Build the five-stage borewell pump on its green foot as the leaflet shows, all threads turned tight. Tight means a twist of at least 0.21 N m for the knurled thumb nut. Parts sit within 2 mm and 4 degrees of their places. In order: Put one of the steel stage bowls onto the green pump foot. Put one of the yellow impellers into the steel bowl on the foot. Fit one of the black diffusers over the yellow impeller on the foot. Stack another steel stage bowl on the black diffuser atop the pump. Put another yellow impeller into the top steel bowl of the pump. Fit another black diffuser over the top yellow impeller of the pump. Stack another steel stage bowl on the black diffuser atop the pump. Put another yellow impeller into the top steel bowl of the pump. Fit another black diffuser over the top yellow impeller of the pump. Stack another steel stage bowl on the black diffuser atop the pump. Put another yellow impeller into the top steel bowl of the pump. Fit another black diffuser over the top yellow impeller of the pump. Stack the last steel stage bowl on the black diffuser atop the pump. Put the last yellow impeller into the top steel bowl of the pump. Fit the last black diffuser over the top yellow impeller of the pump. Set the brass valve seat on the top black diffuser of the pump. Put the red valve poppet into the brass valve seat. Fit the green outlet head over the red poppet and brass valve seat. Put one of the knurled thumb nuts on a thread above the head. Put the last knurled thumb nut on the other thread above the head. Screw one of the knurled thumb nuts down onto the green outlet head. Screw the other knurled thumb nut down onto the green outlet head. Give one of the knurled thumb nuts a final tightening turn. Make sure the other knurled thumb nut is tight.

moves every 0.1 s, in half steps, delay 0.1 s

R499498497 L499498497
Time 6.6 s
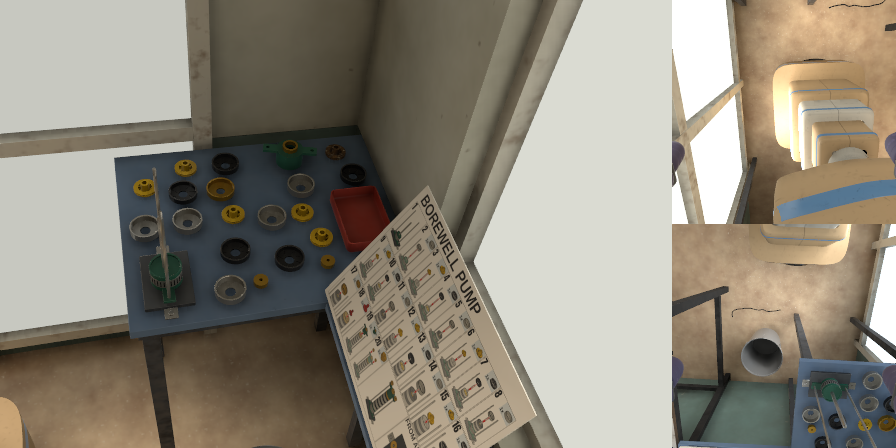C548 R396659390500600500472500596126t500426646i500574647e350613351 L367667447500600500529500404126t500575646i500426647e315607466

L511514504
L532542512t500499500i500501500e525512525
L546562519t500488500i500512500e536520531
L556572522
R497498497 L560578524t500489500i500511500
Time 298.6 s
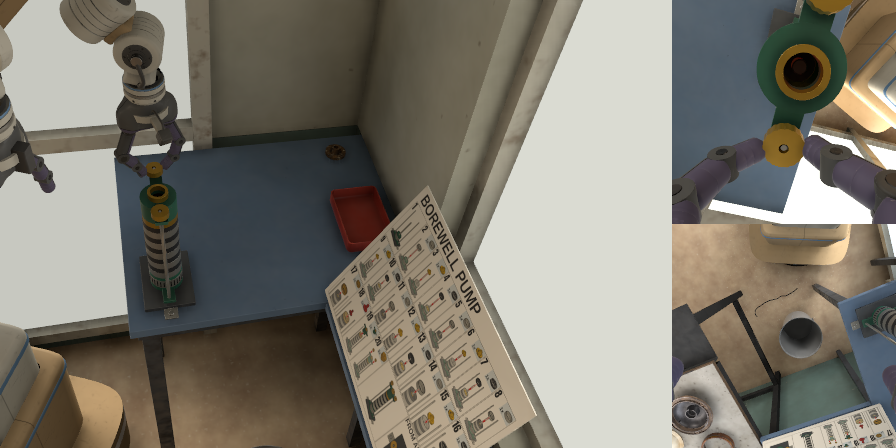C548 R428659382500600500517500598126t500426646i500574647e368612363 L448706458500600500415500447022t500520646i500481646e412624501

L496492499500494500500t500503500i500497500
L496496499500458500500t500503500i500496500
L497496497500420500500
L497496497500404500500t500502500
L498498499500402500500
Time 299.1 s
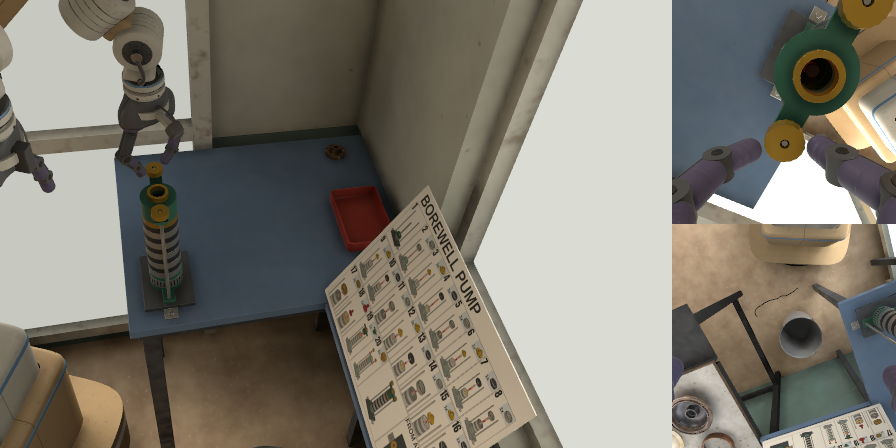C548 R428659382500600500517500598126t500426646i500574647e368612363 L448705458500600500443500418030t500524646i500477647e414626501

L498498499500398500500i500499500
L497498497500400500500e500496494
L497498497500400500500
L496496499502402501500
L498496499500400500500e499498496
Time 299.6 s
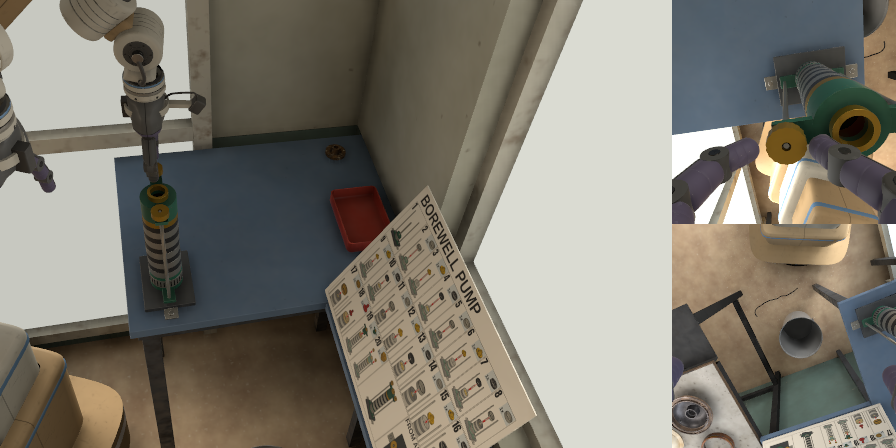C548 R427659382500600500517500598126t500426646i500574647e368612363 L448705458500600500534500406032t500525646i500476647e415627502

L498498499500400500500
L496496499500400500500
L497496497500400500500e501500496
L497498497500400500500e496492492
L496498499500400500500
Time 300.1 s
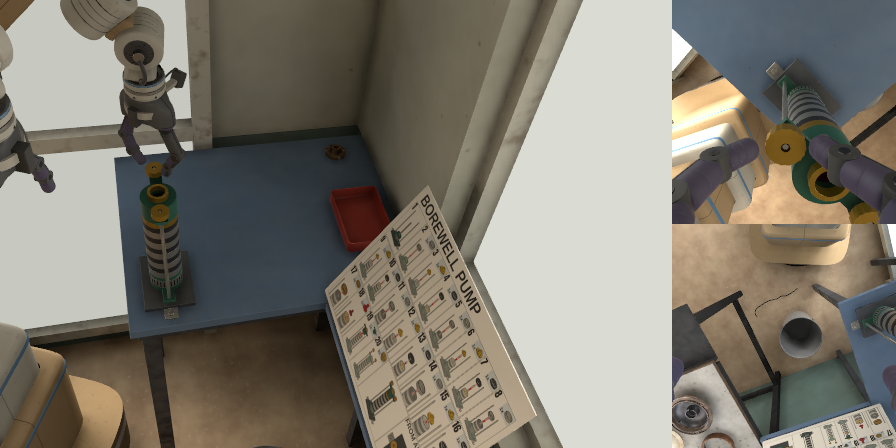C548 R428659382500600500517500598126t500426646i500574647e368612363 L448705458500600500596500473032t500525646i500476647e414626501

L496496499500402500500e503502497
L498498499500406500500e498498493
L498498499500442500500
L497496497500478500500
hold
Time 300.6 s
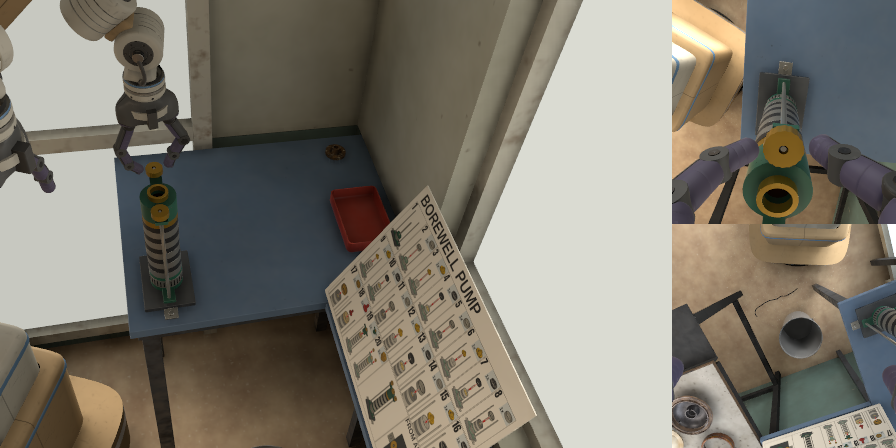C548 R428659382500600500517500598126t500426646i500574647e368612363 L448705459500600500590500543032t500525646i500476647e414626502

Lt500495500i500505500
hold
Lt500495500i500505500
Lt500495500i500505500
Lt500498499i500502499
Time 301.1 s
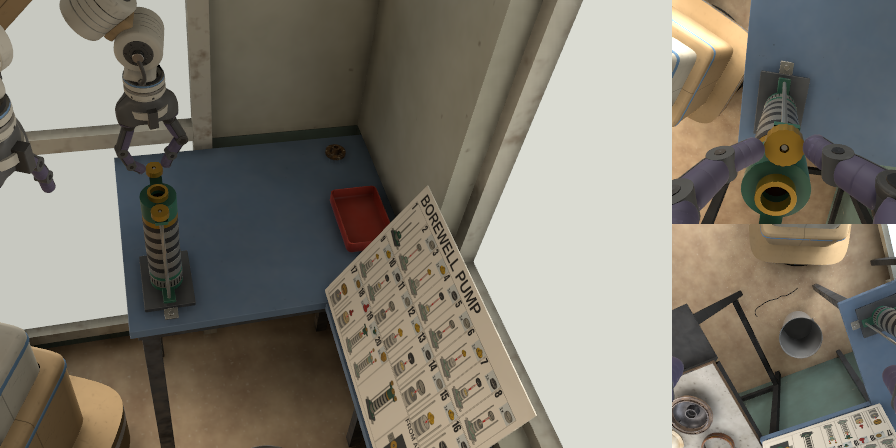C548 R428659382500600500517500598126t500426646i500574647e368612363 L448705458500600500590500544021t500519646i500481646e414626501

Lt500494498i500509497
hold
Lt500493498i500509497
hold
Li500508498
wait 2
L496500499
L496504499
L498508499500506500500
L498506499500540500500
L496506499502576501500
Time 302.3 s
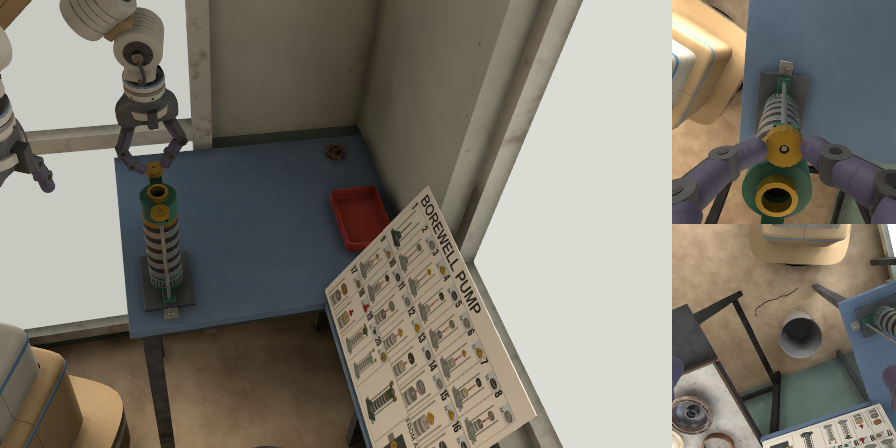C548 R427659382500600500517500598126t500426646i500574647e368612363 L448705459500600500594500533021t500519646i500481646e414626502

L497506497502594501500
L497504497500598500500e494490492
L495504496500598500500t500492498i500510497e499496497
L495504496500598500500t500491497i500512496
L494504498500598500500
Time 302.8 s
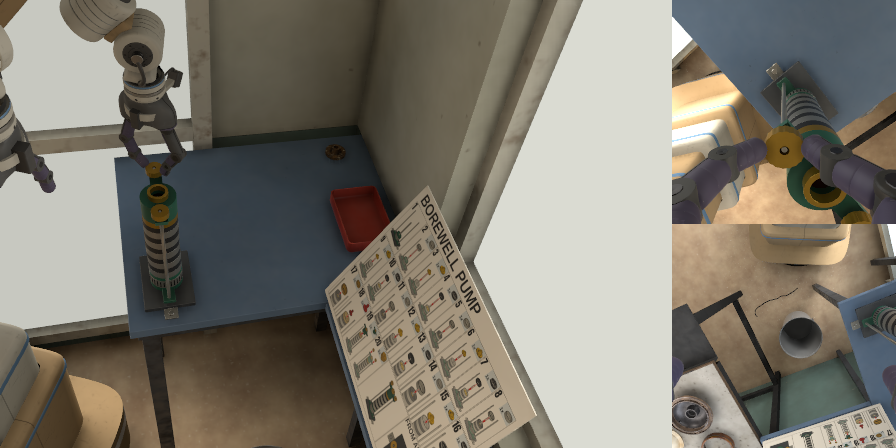C548 R428659382500600500517500598126t500426646i500574647e368612363 L448706458500600500590500455022t500520646i500481646e413624500

L496500501500598500500t500488496i500514495e504506499
L496500501500598500500
L496502501502592501500t500486495i500516494
L496500501502558501500
L496500501500522500500t500484494i500518493
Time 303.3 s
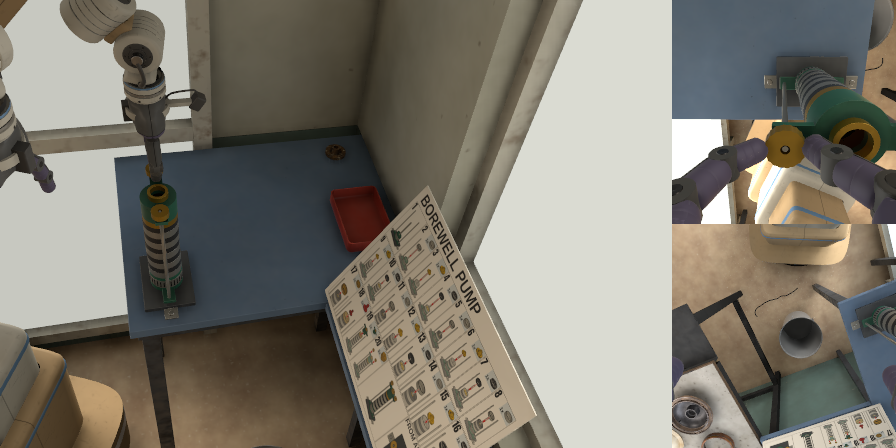C548 R428659382500600500517500598126t500426646i500574647e368612363 L448706458500600500524500403022t500520646i500482646e412624500

hold
Lt500483493i500521492
Lt500486495i500516494
L496496501t500495499i500506499
L496492501t500501500i500499500
Lt500503500i500497500
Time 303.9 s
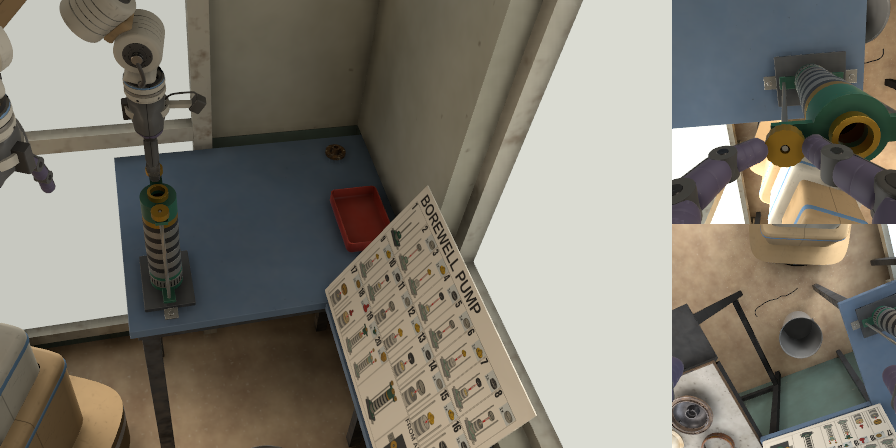C548 R428659382500600500517500598126t500426646i500574647e368612363 L448706458500600500522500402023t500521647i500481646e412624500

L494494498t500504500i500495500
Li500496500
L497498497500494500500i500498500
L499498497500454500500t500500499i500499500
L498498499500420500500i500499500
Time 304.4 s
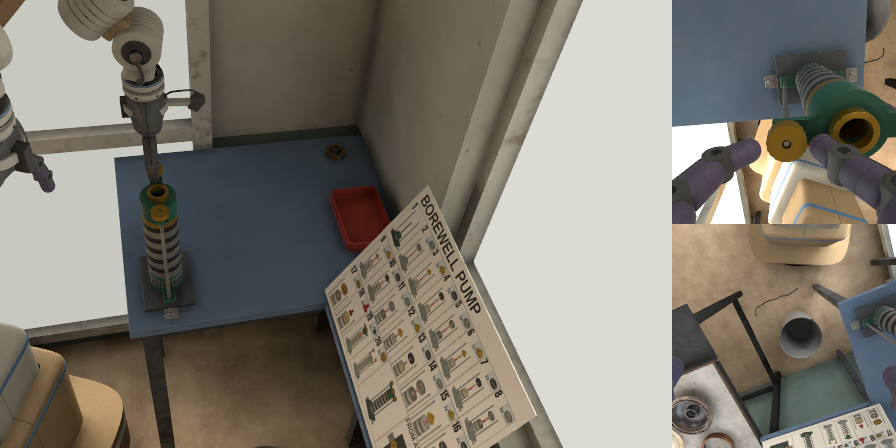C548 R427659382500600500517500598126t500426646i500574647e368612363 L448705458500600500528500404031t500525647i500477646e412624501

L498498499500442500500
L498498499502478501500
hold
L497496497t500495500i500504500
hold
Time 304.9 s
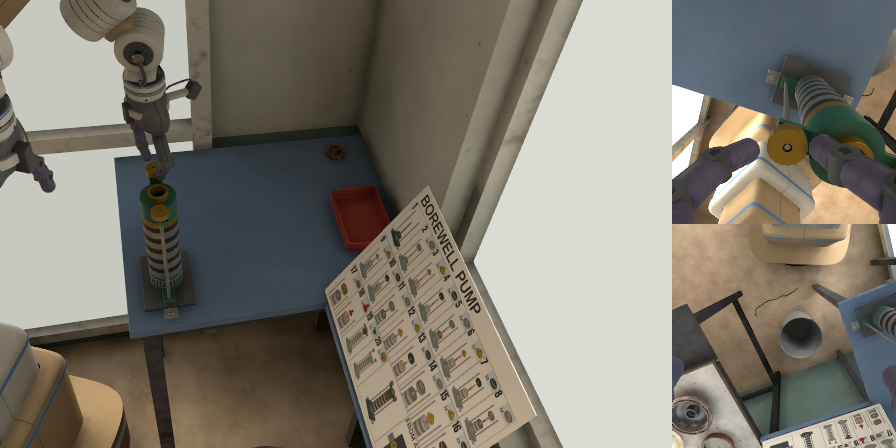C548 R428659382500600500517500598126t500426646i500574647e368612363 L448705459500600500559501419032t500525646i500476646e413625501

Lt500495500i500504500
Lt500501500i500504500
Lt500501500i500504501
Li500504500
Lt500494498i500506498
Lt500492498i500507497
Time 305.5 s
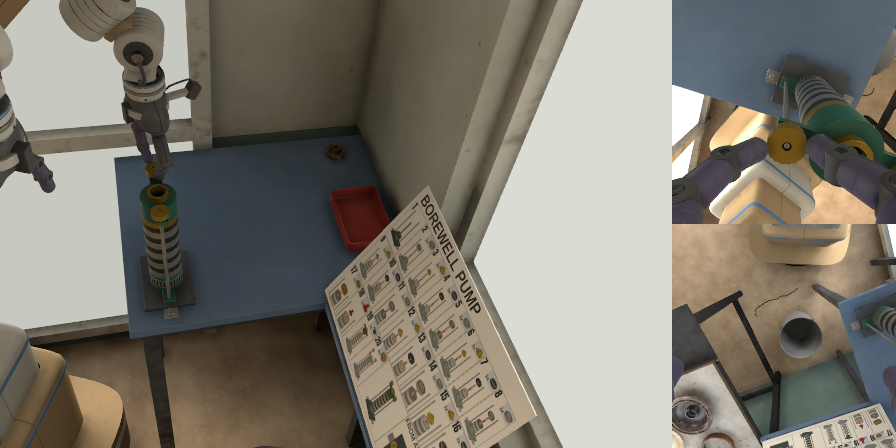C548 R427659382500600500517500598126t500426646i500574647e368612363 L448705459500600500559501419024t500523646i500482647e413625501

Lt500492498i500507497
hold
hold
Li500507498
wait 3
L496504499
L496508499500504500500
L496506499500524500500
L498506499500548500500
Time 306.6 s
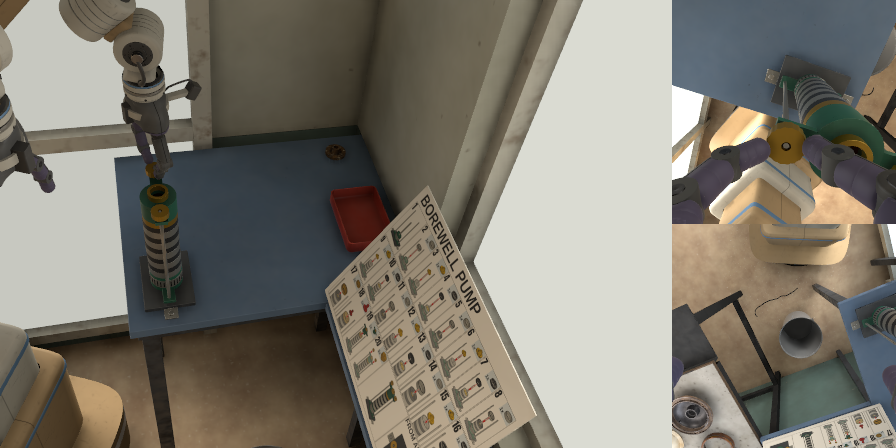C548 R427659382500600500517500598126t500426646i500574647e368612363 L448705458500600500556500417021t500520646i500483646e413625501

L498506499500558500500
L496504499500556500500
L496504499500536500500
L498504499500514500500
hold
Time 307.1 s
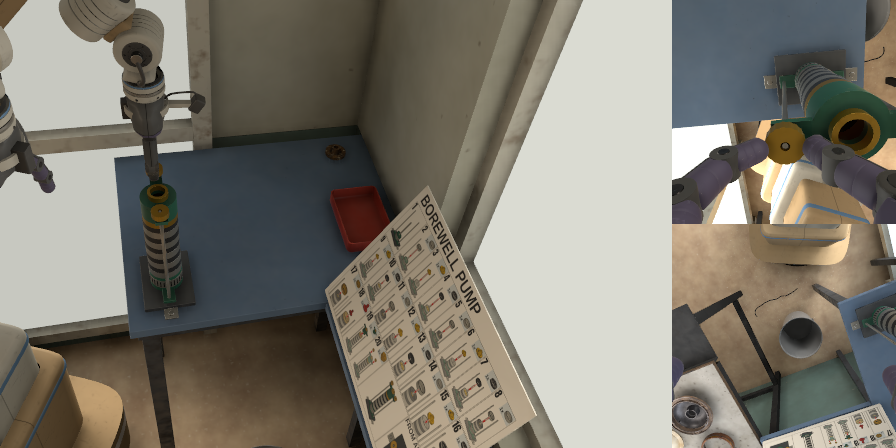C548 R427659382500600500517500598126t500426646i500574647e368612363 L448706458500600500519500402022t500521646i500482646e413624501

Lt500493498i500511497
Lt500494498i500509497
L498498499t500498499i500503499
L498496499t500501500i500499500
L498496499t500503500i500496500
L496494499500498500500t500501500i500499500
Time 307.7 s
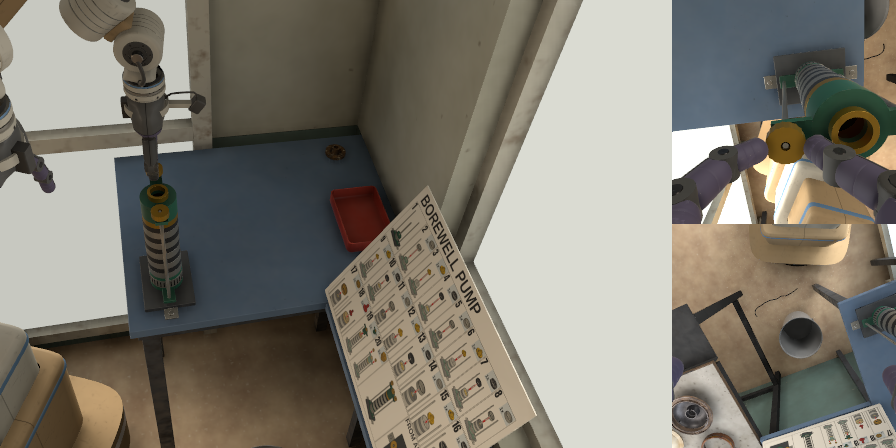C548 R428659382500600500517500598126t500426646i500574647e368612363 L448705458500600500518500402024t500522646i500481646e412624500

L496486499500484500500t500502500i500497500
L497478495500470500500t500503500i500495500
L502478475501464498500
L509482453503462499500t500502500
L517488428502462501500i500498500
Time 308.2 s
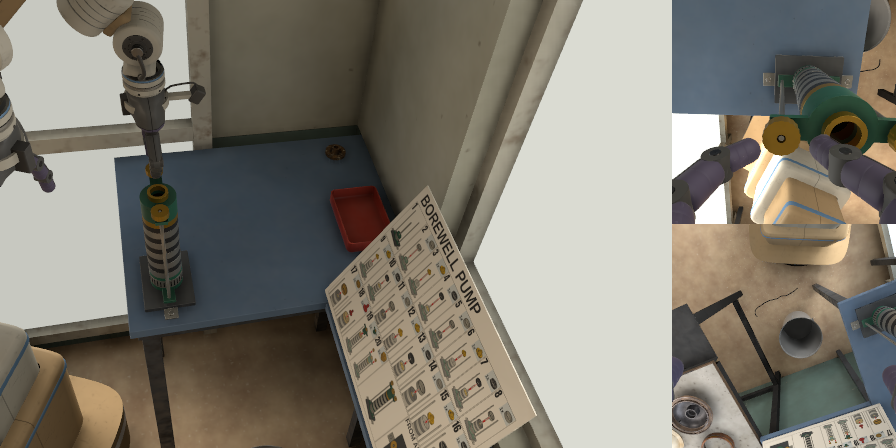C548 R427659382500600500517500598126t500426646i500574647e368612363 L449702457500600500536500407033t500525646i500476646e412623499

L522496413500462500500
L519502416498460499500
L515502435498456499500t500499500i500501500
L507500465501434498500t500499500i500500501e506506462
L499500489501408498500t500499500e501500485
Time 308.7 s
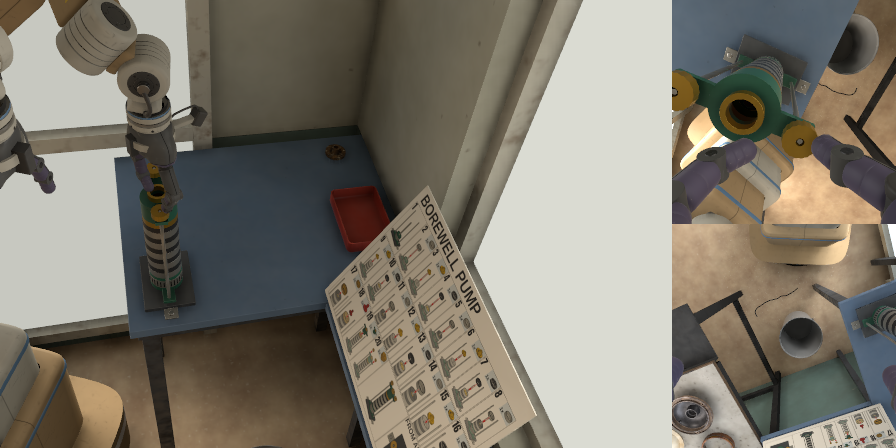C548 R428659381500600500517500598126t500426646i500574647e368612363 L454701435499600500574501432035t500526646i500475646e418626477

L496498499499396497500t500501500e500500500
L497498501498392499500t500501500e500500500
L498498499500392500500
L498498499500398500500e503502497
L496498499500438500500
